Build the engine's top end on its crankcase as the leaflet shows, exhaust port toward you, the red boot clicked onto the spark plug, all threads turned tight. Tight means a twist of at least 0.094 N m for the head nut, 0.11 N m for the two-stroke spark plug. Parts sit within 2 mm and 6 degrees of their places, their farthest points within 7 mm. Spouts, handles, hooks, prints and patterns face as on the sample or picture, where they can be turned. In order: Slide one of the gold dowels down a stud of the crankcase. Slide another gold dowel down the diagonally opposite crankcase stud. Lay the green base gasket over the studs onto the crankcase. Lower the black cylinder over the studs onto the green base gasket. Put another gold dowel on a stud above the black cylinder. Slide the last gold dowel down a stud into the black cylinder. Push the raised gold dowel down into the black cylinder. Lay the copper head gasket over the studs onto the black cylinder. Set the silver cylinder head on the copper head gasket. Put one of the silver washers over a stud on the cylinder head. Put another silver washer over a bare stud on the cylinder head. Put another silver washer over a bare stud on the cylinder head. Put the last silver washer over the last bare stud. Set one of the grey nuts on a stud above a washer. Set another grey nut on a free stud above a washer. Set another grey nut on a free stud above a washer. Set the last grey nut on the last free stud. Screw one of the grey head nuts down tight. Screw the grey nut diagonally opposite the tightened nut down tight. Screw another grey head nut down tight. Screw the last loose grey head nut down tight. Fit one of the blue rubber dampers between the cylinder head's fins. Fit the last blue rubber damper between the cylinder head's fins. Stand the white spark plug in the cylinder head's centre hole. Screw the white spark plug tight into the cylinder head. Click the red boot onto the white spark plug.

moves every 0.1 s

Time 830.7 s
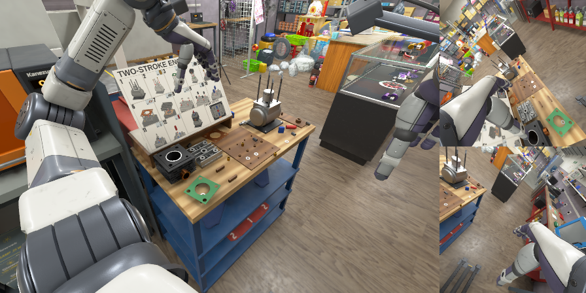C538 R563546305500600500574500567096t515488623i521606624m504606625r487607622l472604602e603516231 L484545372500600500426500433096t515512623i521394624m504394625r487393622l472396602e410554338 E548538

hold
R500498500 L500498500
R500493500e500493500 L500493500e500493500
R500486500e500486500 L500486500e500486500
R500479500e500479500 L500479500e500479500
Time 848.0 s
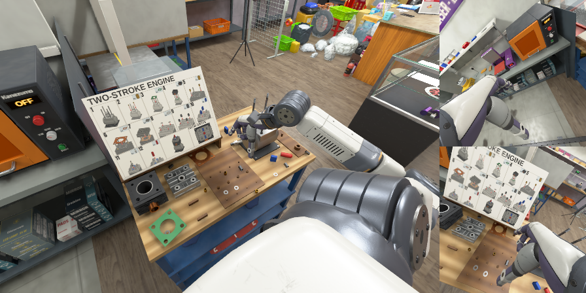C546 R515619364478597487449500586073t515488623i516604624m505548592r489546596l475553601e603595302 L355542209500600500570500429096t515512623i521394624m504394625r487393622l472396602e392551136 E456547

Rm501496486r502495473l504485462
Rm500498493r500499489l500501482
Rm500499496r500500495l500501494
R499502500t500510501i500490501m500500497l500501496
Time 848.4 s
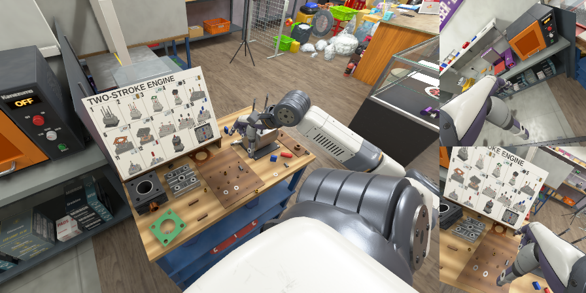C546 R515619364478597487449500586072t515488623i515606624m506543576r490540568l478539562e603595302 L355542209500600500570500429096t515512623i521394624m504394625r487393622l472396602e392551136 E456547

R498506500t500512501i500489501
R497515500499500501500t500513500i500487499
R494526500498499502500t500510496i500487489
R491536501498499502500t500511490i500485483
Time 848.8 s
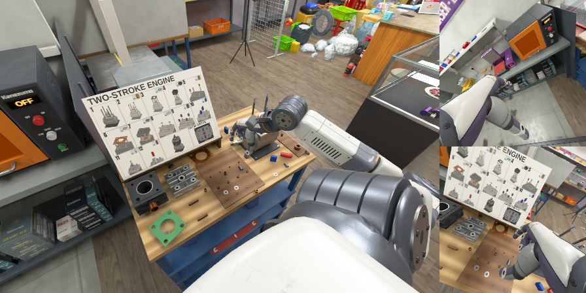C546 R514624364477596486448500586047t515503623i515587622m506544575r490540566l478539560e602597301 L355542209500600500570500429096t515512623i521394624m504394625r487393622l472396602e392551136 E456547

R488546502498499503500t501512484i501489486
R487553502498499503500t501510486i501490493
R486556502498498504500t501512492i501490499
R487553501498498503500t501510497i501494499
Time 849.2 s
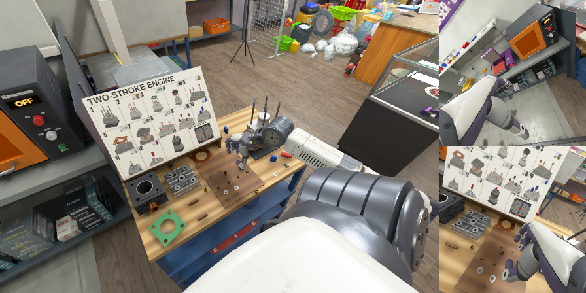C546 R509643365473595482447501585025t517518607i517572608m506544575r490540566l478539560e599602300 L355542209500600500570500429096t515512623i521394624m504394625r487393622l472396602e392551136 E456547

R488548501499499503500t501510499i501495499
R490542502499500502500t499500499m500500499
R493534502499500502500t500508497i502488495m500500497r500500498l501500498
R496526503t500500501i500498500m501500500r500500499l501500500
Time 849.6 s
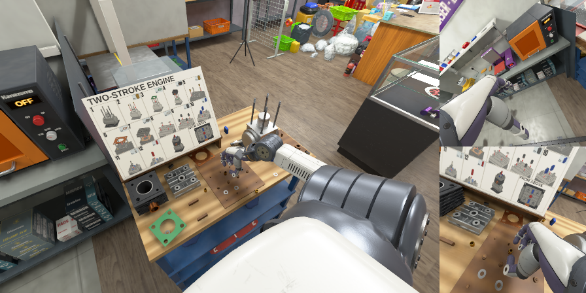C546 R505659365471593480446501584013t517526606i518565606m506544573r490540566l479540559e594609299 L355542209500600500570500429096t515512623i521394624m504394625r487393622l472396602e392551136 E456547

R498517502t501501501m500500501r500500501
R499510502t500502500i500498501m500500501r500500501
R500504501t501514494i502487494m500500497r500501498l500500498
Rt500501500i500502501m500500501r499500500l500499500
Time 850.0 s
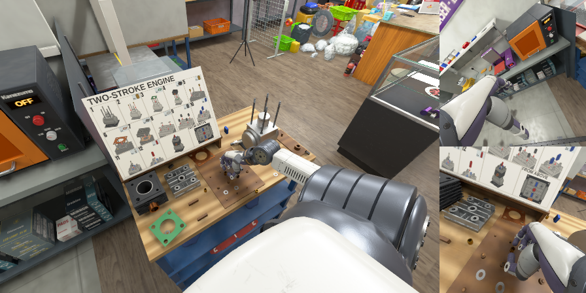C547 R504664366470593480446501584004t517532605i519559605m506543573r490540565l479540559e592610299 L355542209500600500570500429096t515512623i521394624m504394625r487393622l472396602e392551136 E456547

Rt500496502m500500501r500500501
Rl500500501
hold
Rt500499500
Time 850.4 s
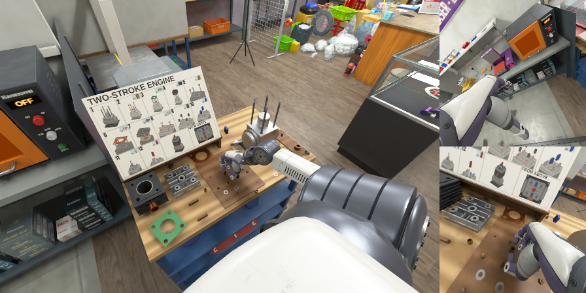C546 R505664366470593480446501584011t517529607i518566608m506543574r490540566l479539559e592610299 L355542209500600500570500429096t515512623i521394624m504394625r487393622l472396602e392551136 E456547

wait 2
R499503501
R498506503
R498509504
R498511504501500500500
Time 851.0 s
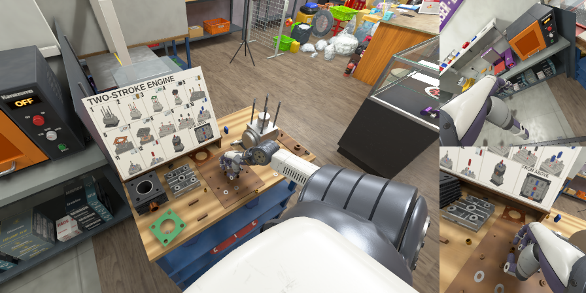C546 R504666367470593480446500584011t517528606i518566608m506543574r490540566l479539559e591611300 L355542209500600500570500429096t515512623i521394624m504394625r487393622l472396602e392551136 E456547

R499510502
R500508501
hold
R500502500
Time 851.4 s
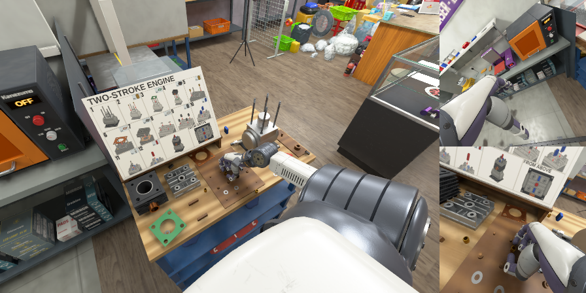C546 R504669368470593481446500584011t517528606i518566608m506543574r490540566l479539559e590612300 L355542209500600500570500429096t515512623i521394624m504394625r487393622l472396602e392551136 E456547

hold
hold
Rt500505500i500495500
hold
Ri500495500
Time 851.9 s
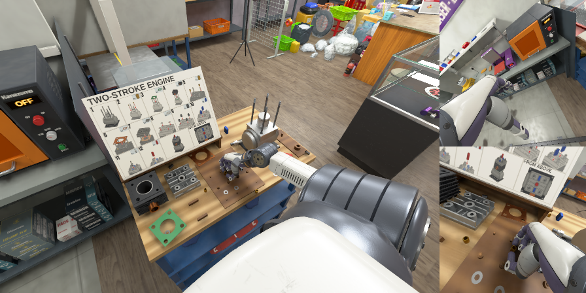C546 R504669368470593481446500584006t517532606i518562608m506543574r490540566l479539559e590612299 L355542209500600500570500429096t515512623i521394624m504394625r487393622l472396602e392551136 E456547

Ri501495500
Rt500501500i501495500
Rt500502500i501495500
Rt500499499i500499499
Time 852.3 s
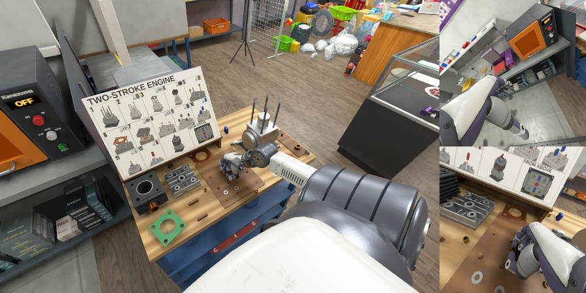C546 R504669368470593481446500584002t517533607i519557609m506543574r490540566l479539559e590612299 L355542209500600500570500429096t515512623i521394624m504394625r487393622l472396602e392551136 E456547

Rt500501498i500498498m500500499r500500499l500500499
Rt501503497i501496497m500500497r500500497l501500497
Rt501504498
Rt500504499m500500497r500500497l501501497
